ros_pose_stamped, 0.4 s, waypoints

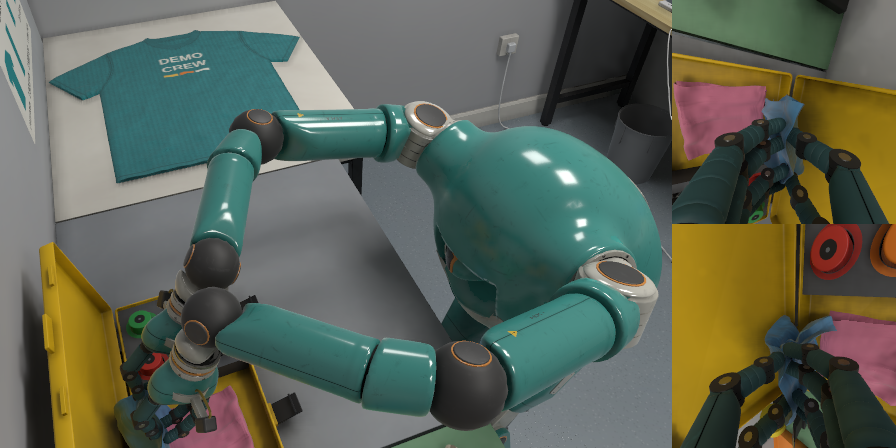R 720 -26 905, 59 6 -81, -81 6 -59, 0, tips 0 -7 145, 12 7 144, -12 5 147. L 715 42 902, 42 -7 -90, 91 1 42, 0, tips 0 10 146, 12 -6 147, -12 -4 147. Base. Camera 696 509 1689, -35 -63 -70, -88 48 0
right_pose: {position: {x: 0.7204, y: -0.0262, z: 0.9046}, orientation: {x: -0.658, y: 0.686, z: -0.193, w: 0.245}}
right_gripper: {position: 0.0000}
right_thumb: {thumb_x: 0.0000, thumb_y: -0.0071, thumb_z: 0.1446}
right_index: {index_x: 0.0115, index_y: 0.0072, index_z: 0.1443}
right_middle: {middle_x: -0.0115, middle_y: 0.0055, middle_z: 0.1469}
left_pose: {position: {x: 0.7153, y: 0.0422, z: 0.9021}, orientation: {x: 0.693, y: 0.687, z: 0.128, w: 0.178}}
left_gripper: {position: 0.0000}
left_thumb: {thumb_x: 0.0000, thumb_y: 0.0103, thumb_z: 0.1456}
left_index: {index_x: 0.0115, index_y: -0.0061, index_z: 0.1466}
left_middle: {middle_x: -0.0115, middle_y: -0.0043, middle_z: 0.1471}
base: {forward: 0.0000, left: 0.0000, turn_left: 0.000}

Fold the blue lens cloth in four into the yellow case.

right_pose: {position: {x: 0.6960, y: -0.0250, z: 0.8985}, orientation: {x: -0.650, y: 0.701, z: -0.183, w: 0.230}}
right_thumb: {thumb_x: 0.0000, thumb_y: 0.0119, thumb_z: 0.1342}
right_index: {index_x: 0.0115, index_y: -0.0033, index_z: 0.1393}
right_middle: {middle_x: -0.0115, middle_y: -0.0120, middle_z: 0.1378}
left_pose: {position: {x: 0.6886, y: 0.0465, z: 0.8945}, orientation: {x: 0.703, y: 0.677, z: 0.126, w: 0.178}}
left_thumb: {thumb_x: 0.0000, thumb_y: -0.0121, thumb_z: 0.1338}
left_index: {index_x: 0.0115, index_y: 0.0108, index_z: 0.1383}
left_middle: {middle_x: -0.0115, middle_y: 0.0143, middle_z: 0.1375}
base: {forward: 0.0000, left: -0.0001, turn_left: 0.000}
